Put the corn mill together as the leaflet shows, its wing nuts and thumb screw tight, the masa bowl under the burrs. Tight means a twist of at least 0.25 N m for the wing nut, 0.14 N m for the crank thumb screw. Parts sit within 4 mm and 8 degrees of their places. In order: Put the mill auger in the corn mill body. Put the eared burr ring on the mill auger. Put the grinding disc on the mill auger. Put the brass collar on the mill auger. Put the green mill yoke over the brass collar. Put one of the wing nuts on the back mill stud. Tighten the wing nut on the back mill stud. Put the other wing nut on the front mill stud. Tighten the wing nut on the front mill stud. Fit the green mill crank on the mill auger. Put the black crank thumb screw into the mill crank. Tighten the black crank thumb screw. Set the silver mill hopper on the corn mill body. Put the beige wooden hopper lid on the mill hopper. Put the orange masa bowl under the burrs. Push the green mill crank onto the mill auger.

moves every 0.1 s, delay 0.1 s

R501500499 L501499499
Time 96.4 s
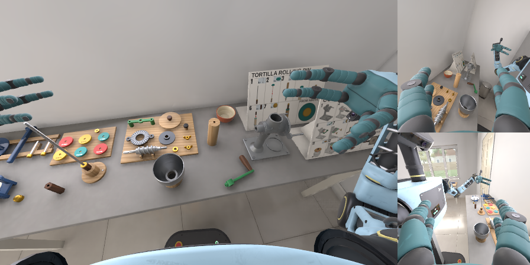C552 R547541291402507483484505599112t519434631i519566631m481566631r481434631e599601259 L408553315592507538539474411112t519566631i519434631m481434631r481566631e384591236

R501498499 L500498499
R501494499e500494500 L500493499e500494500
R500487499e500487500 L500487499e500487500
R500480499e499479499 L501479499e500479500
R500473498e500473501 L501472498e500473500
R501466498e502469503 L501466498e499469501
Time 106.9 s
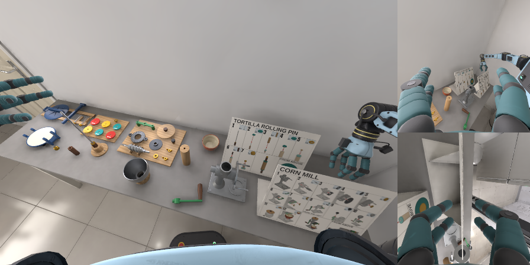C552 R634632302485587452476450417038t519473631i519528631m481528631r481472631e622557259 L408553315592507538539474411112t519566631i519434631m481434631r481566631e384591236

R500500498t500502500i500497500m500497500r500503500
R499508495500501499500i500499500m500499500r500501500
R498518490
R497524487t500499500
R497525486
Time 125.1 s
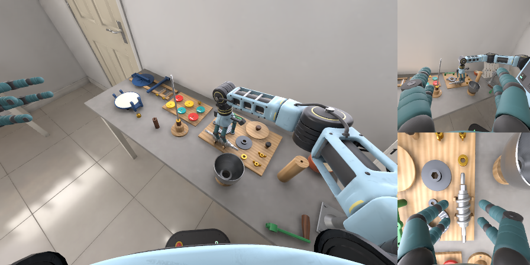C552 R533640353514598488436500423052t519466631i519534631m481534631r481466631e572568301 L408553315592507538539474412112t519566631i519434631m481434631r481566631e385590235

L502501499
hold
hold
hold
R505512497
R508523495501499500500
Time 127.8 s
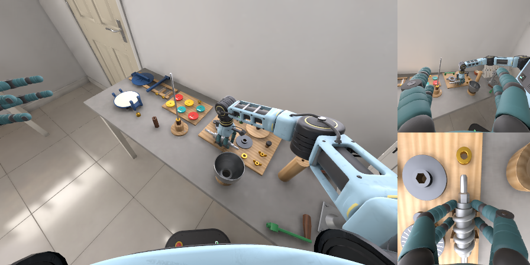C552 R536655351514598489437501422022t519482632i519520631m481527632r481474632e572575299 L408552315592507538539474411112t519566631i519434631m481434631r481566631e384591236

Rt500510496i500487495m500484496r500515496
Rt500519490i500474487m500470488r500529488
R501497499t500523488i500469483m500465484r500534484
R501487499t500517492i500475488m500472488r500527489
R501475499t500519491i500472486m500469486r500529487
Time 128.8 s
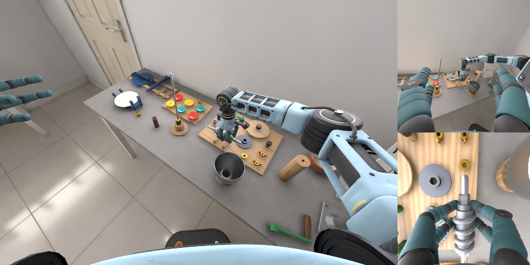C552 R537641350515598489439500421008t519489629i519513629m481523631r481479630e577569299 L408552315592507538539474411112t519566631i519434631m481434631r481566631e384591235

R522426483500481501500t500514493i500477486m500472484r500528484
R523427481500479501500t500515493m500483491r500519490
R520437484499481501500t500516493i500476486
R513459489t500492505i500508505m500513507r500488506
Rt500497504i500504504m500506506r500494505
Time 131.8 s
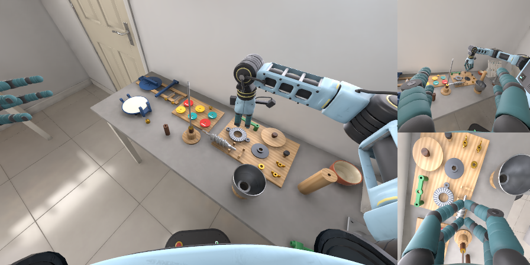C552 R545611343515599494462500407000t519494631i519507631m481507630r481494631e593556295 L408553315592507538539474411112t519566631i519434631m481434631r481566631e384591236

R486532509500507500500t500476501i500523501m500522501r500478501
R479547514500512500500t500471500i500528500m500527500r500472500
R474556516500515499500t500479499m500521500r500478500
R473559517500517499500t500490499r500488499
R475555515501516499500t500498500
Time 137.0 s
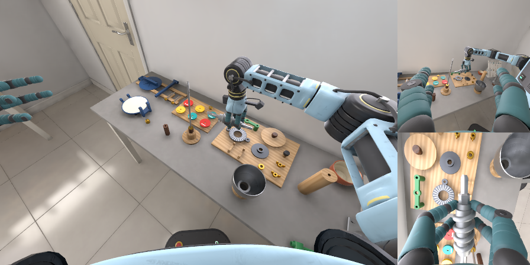C552 R540613347515598491450500414016t519485630i519517630m481524631r481477631e585558298 L408552315592507538539474411112t519566631i519434631m481434631r481566631e384591235

R509462495
R505479497499498500500
hold
hold
hold
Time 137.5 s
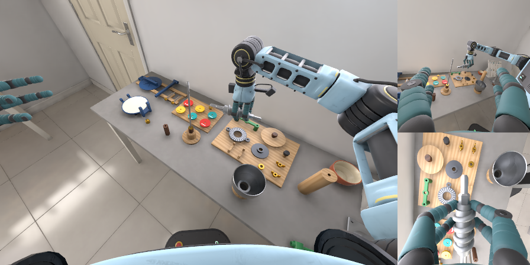C552 R543601346516598491454499411016t519485630i519517630m481524631r481477631e589552297 L408552315592507538539474411112t519566631i519434631m481434631r481566631e384591235

hold
B499498497
B497492489
B494483476
B490474463
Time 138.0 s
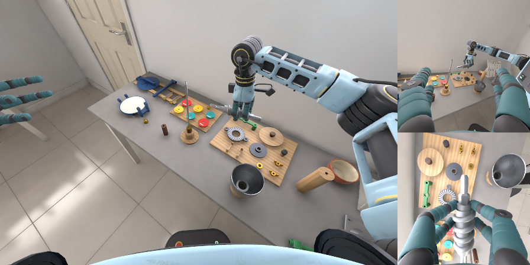C552 R543601346517598491454500411016t519485630i519517630m481524631r481477631e589552298 L408553315592507538539474412112t519566631i519434631m481434631r481566631e385591234

B486466451
B482458441
B479452432
R500497497501500501500 B477448426
B476446421
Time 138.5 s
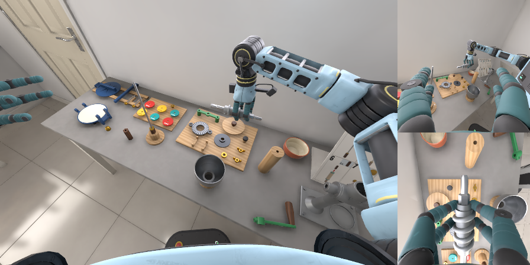C552 R543601346516598491453499411015t519485630i519517630m481524631r481477631e584552300 L408552314592507538539474411112t519566631i519434631m481434631r481566631e381591232

B475444419
B475444418
B475445421
B477448425
Rt500522490r500535482 B479453432
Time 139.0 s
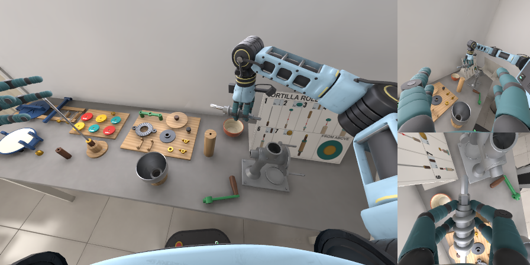C552 R543601346516598491453499412015t519485630i519517630m481523631r481477631e583552300 L408552314592507538539474411112t519566631i519434631m481434631r481566631e380591232

R498497498501500501500 B482459440
B486466450
B490473462
B493482474
B496491488
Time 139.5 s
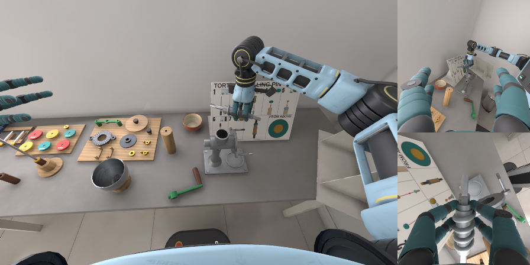C552 R542602346515599492453500412015t519485630i519517630m481524631r481477631e586552298 L408552315592507538539474411112t519566631i519434631m481434631r481566631e382591235

R497496499500500500500
hold
hold
hold
hold
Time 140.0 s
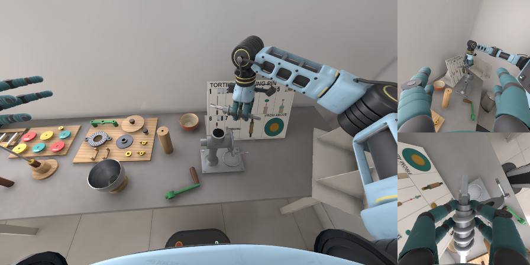C552 R543601346516598491453500411015t519485630i519517630m481524631r481477631e590552297 L408553315592507538539474412112t519566631i519434631m481434631r481566631e385591235

hold
hold
hold
R515504495501495501500
R533511490501490502500
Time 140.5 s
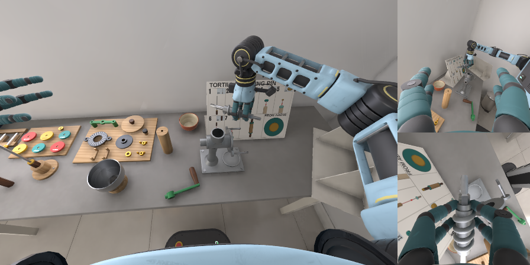C552 R543601346516598491454500411015t519485630i519517630m481524631r481477631e589552297 L408553315592507538539474412112t519566631i519434631m481434631r481566631e384591235

R553520485501484503500
R563525481501479503500
R563532476501475502500t499521491
R555537472501471500500
R540537471500471499500
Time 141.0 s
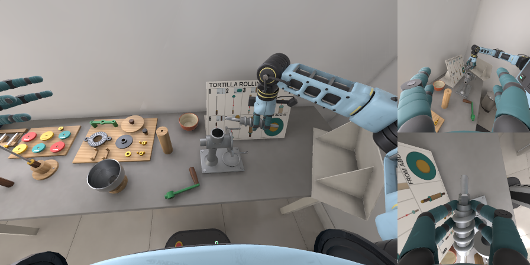C552 R562611340515599497477500403015t519485630i519517630m481524631r481477631e603555287 L408552315592507538539474411112t519566631i519434631m481434631r481566631e384591235

R525532473499474498500
R512520481499482498500
R505509489
R501502495
hold
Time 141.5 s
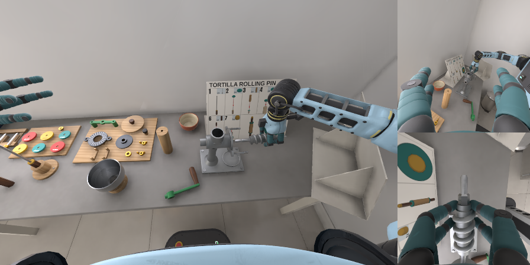C552 R571622332518598501505500400015t518485630i519516630m481523631r481477631e613558276 L408552315592507538539474411112t519566631i519434631m481434631r481566631e384591236

hold
hold
hold
hold
R499496498
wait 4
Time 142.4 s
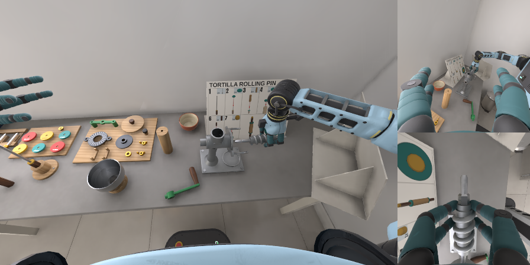C552 R571622332518598500505500400015t518485630i519516630m481523631r481477631e613558276 L408552315592507538539474411112t519566631i519434631m481434631r481566631e384591236

R495498500500500504500
R490499500499499507500
R480499500
R473499498t500521491i500467481r500536481
R467498497500500502500
R465498497
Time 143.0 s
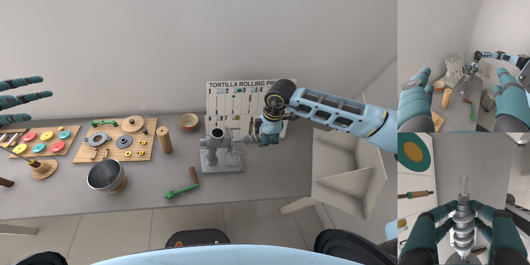C552 R565623332513599500506499400015t518485630i519516630m481523631r481477631e611559278 L408552315592507538539474412112t519566631i519434631m481434631r481566631e384591236

R467497497
R471497497
R481497497
hold
R496497498
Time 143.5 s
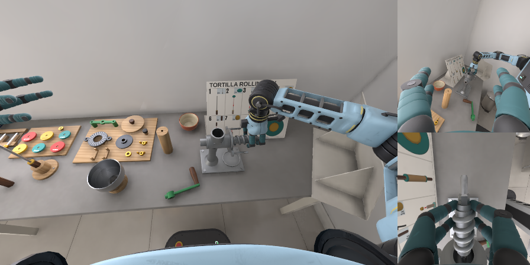C552 R553623332513599500505499400015t518485630i519516630m481523631r481477631e606560284 L408553315592507538539474412112t519566631i519434631m481434631r481566631e384591235

hold
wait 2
R499497499
R497498499
R495498498501500501500
R494498498
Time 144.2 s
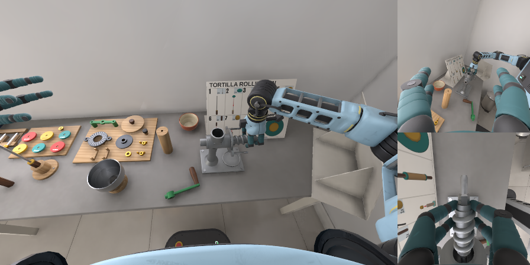C552 R552623332513599500505499400015t518485630i519516630m481523631r481477631e605560285 L408552315592507538539474411112t519566631i519434631m481434631r481566631e384591236

R493497498
R493497498e495497505
R493497498
R493497498
R493497498
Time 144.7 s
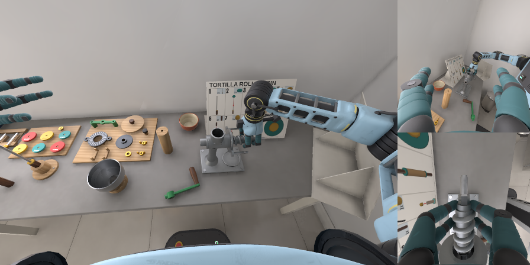C552 R550623332513599500505500400015t518485630i519516630m481523631r481477631e604560286 L408552315592507538539474412112t519566631i519434631m481434631r481566631e384591236

R493497498
R493497498
R493497498
R493497498
R493497498
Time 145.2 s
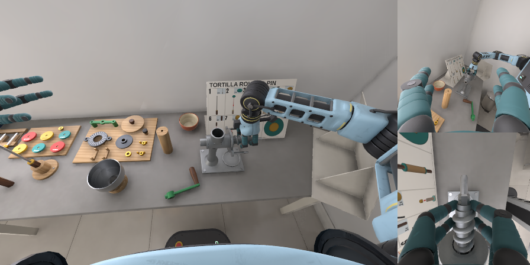C552 R547623332513599501505500400015t519485630i519516630m481523631r481477631e602560287 L408552315592507538539474412112t519566631i519434631m481434631r481566631e384591235

R493497498
R493497498
R493497498
R493497498
R493497498
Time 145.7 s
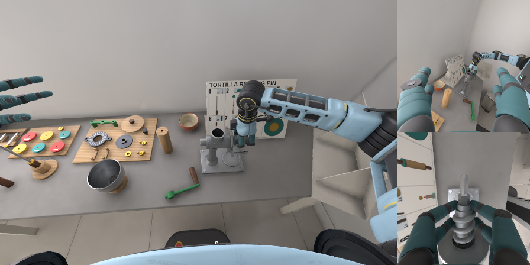C552 R544623331513599500505500400015t519485630i519516630m481523631r481477631e601561289 L408552315592507538539474412112t519566631i519434631m481434631r481566631e384591235

R492497498
R493497498
R494497498
hold
R498496498500500501500
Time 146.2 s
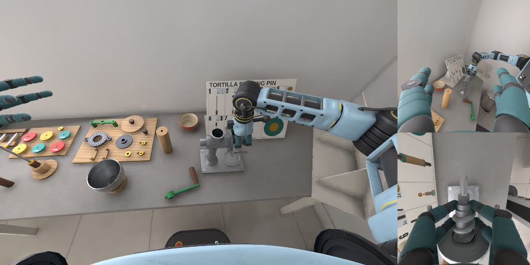C552 R541623331512599500505500400015t519484630i519516630m481523631r481477631e599561290 L408552315592507538539474412112t519566631i519434631m481434631r481566631e384591235

hold
Ri499468482m499462480r499536480
hold
R500498498500500500500t500511496i500483492m500479492r500520492
Rt500499500i500499500m500500499r500500501
Rt500498500i500502500m500502500r500498500
Rt500496500i500504500m500504500r500496500
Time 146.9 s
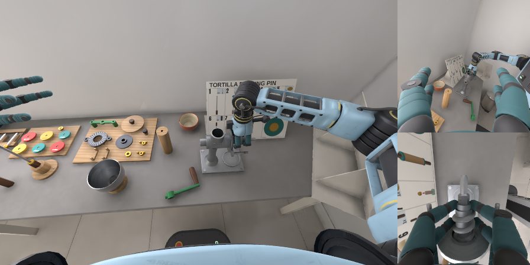C552 R541623331512599500506500400017t519484631i519517630m481524631r481476631e599561290 L408552315592507538539474411112t519566631i519434631m481434631r481566631e384591235

Rt500488500i500512500m500510500r500491499
Rt500483500i500516500m500513500r500487499
R501500499t500486500i500512501m500508500r500490500
Rt500495500i500506500m500501500r500498500
Rm500497500r500504500
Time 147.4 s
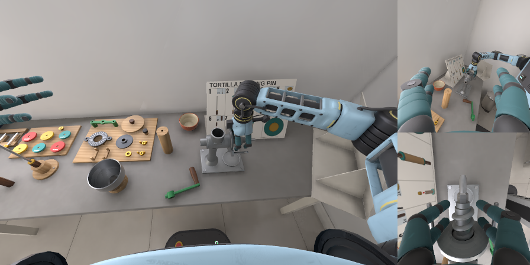C552 R541622332512599500506500400049t519466631i519531631m481536631r481463631e599561291 L408553315592507538539474411112t519566631i519434631m481434631r481566631e384591236

hold
R509500499t500501500
R524500500
R540500502500500506500
R552500503499500516500
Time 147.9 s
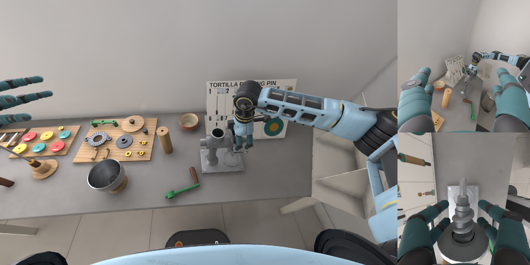C552 R543623332512599500506500400050t519467631i519533631m481533631r481466631e600561289 L408553315592507538539474411112t519566631i519434631m481434631r481566631e384591236

R555501503498500526500
R553501503498500532500
R545501504498501532500
R536500504499501529500
R525500503500501521500
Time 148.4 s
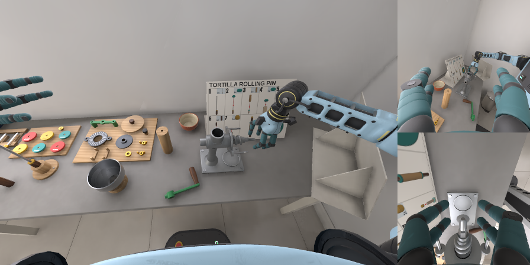C552 R561623333481598498506499400050t519467631i519533631m481533631r481466631e616560272 L408552315592507538539474411112t519566631i519434631m481434631r481566631e384591236

hold
hold
R502499500500500502500
hold
hold
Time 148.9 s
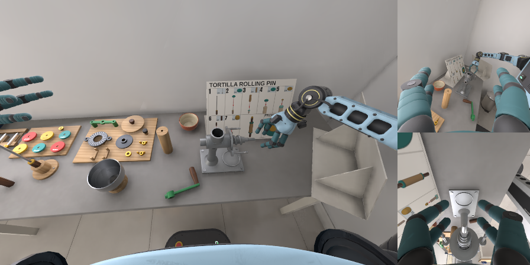C552 R567623334463593498505500400050t519467631i519533631m481533631r481467631e619559266 L408552315592507538539474411112t519566631i519434631m481434631r481566631e384591236

hold
Rt500505500i500495500m500495500r500505500
hold
Rt500505500i500495500m500495500r500505500
Rt500505500i500495500m500495500r500505500
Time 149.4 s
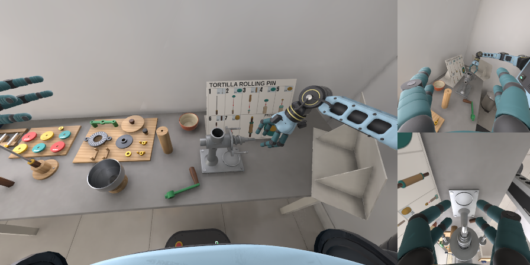C552 R567623334463593498505500400042t519471631i519529631m481530631r481470631e619560266 L408552315592507538539474411112t519566631i519434631m481434631r481566631e384591236

Rt500505500i500495500m500495500r500505500
Rt500505500i500495500m500495500r500505500
Rt500505500i500495500m500494500r500505500
Rt500505500i500495500m500494500r500504500
Rt500505500i500495500m500494500r500504500
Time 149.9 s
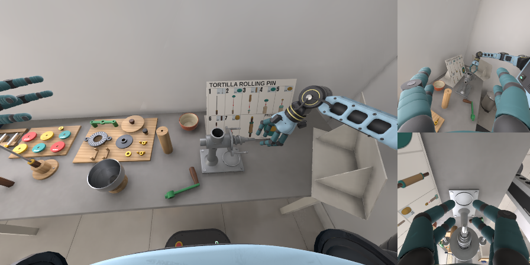C552 R567623334463593498505500400028t519478631i519523631m481523631r481477631e619560266 L408552315592507538539474411112t519566631i519434631m481434631r481566631e384591236

Rt500505500i500495500m500494500r500504500
Rt500505500i500496500m500494500r500504500
Rt500505500i500496500m500494500r500504500
Rt500505500i500496500m500494500r500504500
Rt500505500i500496500m500494500r500504500
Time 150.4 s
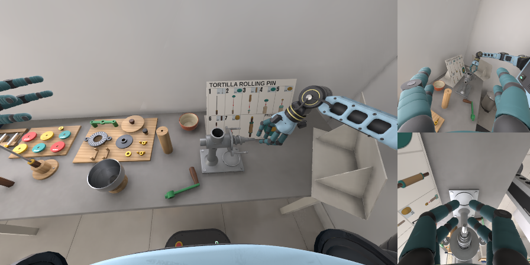C552 R567623334463593498505500400014t519486631i519516631m481514631r481482631e619560266 L408552315592507538539474411112t519566631i519434631m481434631r481566631e384591236

Rt500505500i500496500m500494500r500504500
Rt500505500i500496500m500494500r500504500
Rt500505500i500496500m500494500r500504500
Rt500505500i500496500r500504500
Rt500503500i500496500r500499500
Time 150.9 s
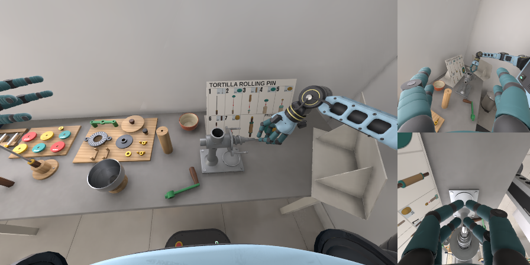C552 R567623334463593498505500400001t519494631i519511631m481506631r481488631e619560266 L408552315592507538539474411112t519566631i519434631m481434631r481566631e384591236

R498500499i500496500
R496500498i500499499m500499499r500501500
R494500498t500508496i500490495m500490495r500511496
R493500498t500510495i500487493m500486493r500515494
R493499499t500511495i500485493m500485492r500515493
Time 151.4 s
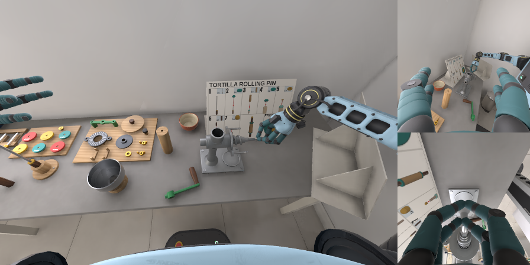C552 R566623333463593498505500400000t519496631i519508630m481502630r481490630e619560266 L408552315592507538539474411112t519566631i519434631m481434631r481566631e384591236

R493499499t500503498i500495498m500496498r500505498
R493499499t500502499i500497499m500498499r500503499
R493500498t500501499r500502499
R493500498i500497499
R492500498
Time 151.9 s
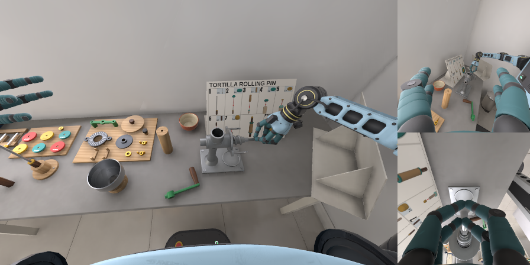C552 R563623333463593498505500400000t519496631i519509631m481503630r481490630e618560267 L408552315592507538539474411112t519566631i519434631m481434631r481566631e384591236

R492500499
R491500499
R492500499
R492500498500501500500
R492500498
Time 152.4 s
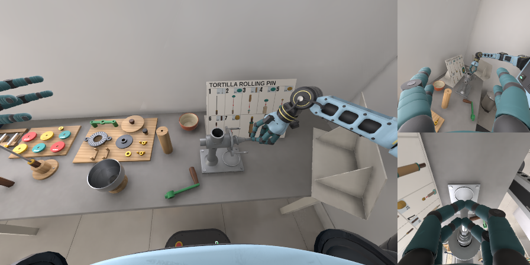C552 R560623333463593498505500400000t519496631i519509631m481502630r481489630e618561268 L408552315592507538539474411112t519566631i519434631m481434631r481566631e384591236

R492500498
R492500499
R492499499
R492499499
R492500499
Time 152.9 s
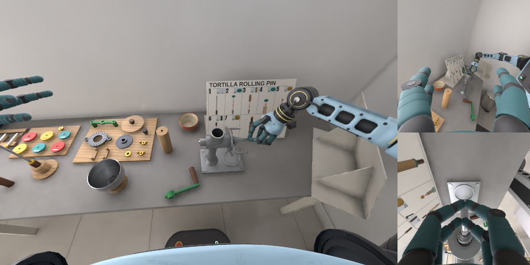C552 R557623333463593498504500400000t519496631i519509631m481502630r481489630e617561269 L408552315592507538539474411112t519566631i519434631m481434631r481566631e384591236

R492500499
R492500498
R492500498
R492500498
R492500499
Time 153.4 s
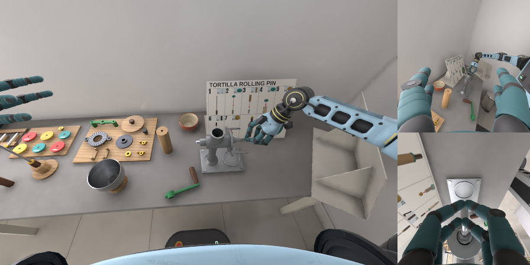C552 R554623333463593498505500400000t519496631i519509631m481502630r481489630e616561270 L408552315592507538539474411112t519566631i519434631m481434631r481566631e384591236

R492500499
R492500499
R492500499
R493500499e498498504
R493499499
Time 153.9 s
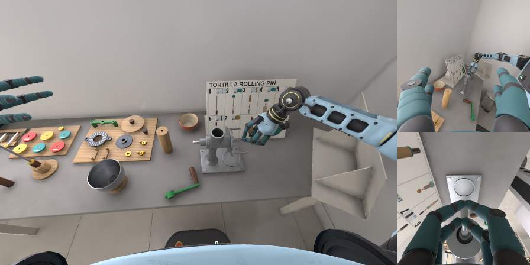C552 R551624333463593498505500400000t519496631i519509631m481502630r481489630e615562272 L408552315592507538539474411112t519566631i519434631m481434631r481566631e384591236

hold
R495499498t500502499
R500499499m500498499
hold
hold
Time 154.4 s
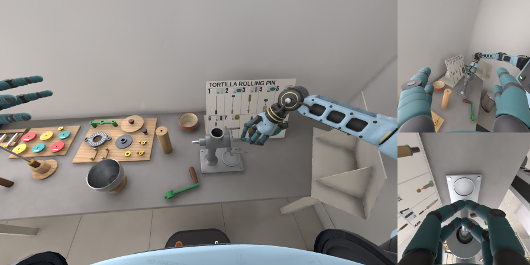C552 R550623333463593498505500400000t519496631i519509631m481502630r481489630e615561272 L408552315592507538539474411112t519566631i519434631m481434631r481566631e383591236

hold
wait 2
R509495500t500498500i500501500m500502500r500500499
R517488501t500479504i500519503m500521504r500483503
R511477507500501497500t500459504i500540503m500545504r500462503
R496466512500503495500t500456501i500546500m500551500r500456501
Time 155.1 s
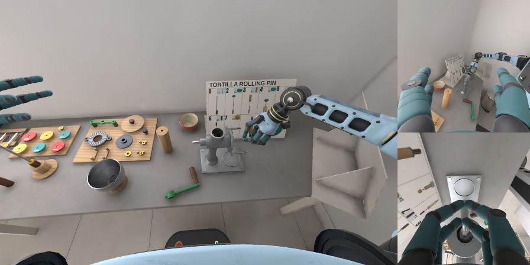C552 R553622333463593498504500400006t519490632i519512631m481507631r481486631e616560271 L408552315592507538539474411112t519566631i519434631m481434631r481566631e384591236

R479457518499504491500t500466496r500467498
R468451521499506489500
R465450521499506488500i500507498r500493498
R467454519499506489500m500503499
R472462515500504492500t500501500i500500499
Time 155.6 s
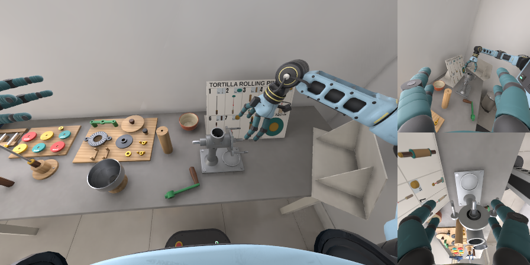C552 R547607340473596499499498400098t519443631i519557632m481556632r481444632e610557281 L408552315592507538539474412112t519566631i519434631m481434631r481566631e384591236

R479470511500503494500
R487481507t500501500
hold
R498496501
hold
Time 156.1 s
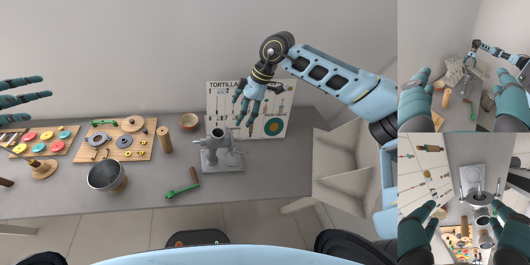C552 R539595345481598499494498400097t519443631i519557631m481557631r481443631e601552290 L408552315592507538539474412112t519566631i519434631m481434631r481566631e384591236

hold
hold
hold
hold
R502500499
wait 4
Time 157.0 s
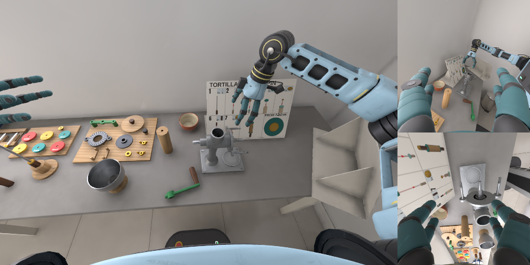C552 R539595345481598499494498400097t519443631i519557631m481557631r481443631e601552290 L408552315592507538539474411112t519566631i519434631m481434631r481566631e384591236

B501502501
B502508504
R500500499 B504517508
B507526513
B509535518
B511543522
